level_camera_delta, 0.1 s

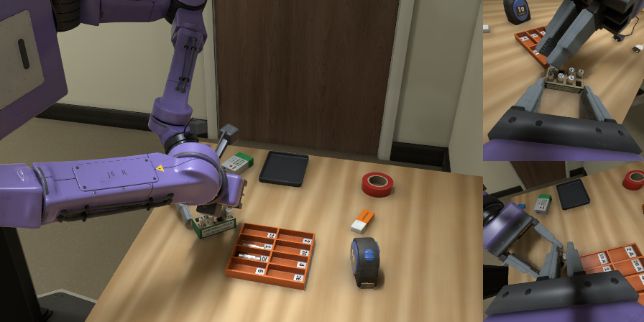R -30 618 819, 23 71 67, 95 0 -33, 17. L -73 664 841, 37 54 -75, -90 0 -44, 72. Camera 1486, -1 55 83, 100 1 0

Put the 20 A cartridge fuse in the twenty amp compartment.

R500500500500500500500 L500500500500500500490
